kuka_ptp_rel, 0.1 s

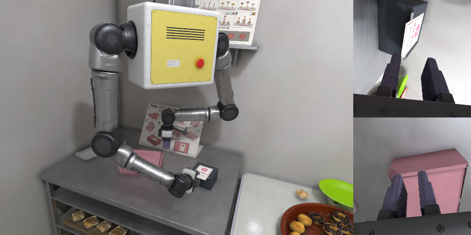R joints 3 31 -64 113 16 -87 9, 211 -110 145, 0 0 -100, -84 54 0, 20. L joints 0 7 -127 73 -83 -65 17, -73 -106 113, 50 -80 -34, 18 -29 94, 32. Torso joints 695. Base. Camera -772 440 722, 80 -49 -34, -51 -86 5

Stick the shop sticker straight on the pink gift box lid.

R: PTP_REL {A1 0.00, A2 0.13, A3 0.04, A4 0.07, A5 0.04, A6 0.00, A7 -0.02}
L: PTP_REL {A1 0.01, A2 -1.64, A3 0.44, A4 -2.74, A5 0.10, A6 0.91, A7 1.50}
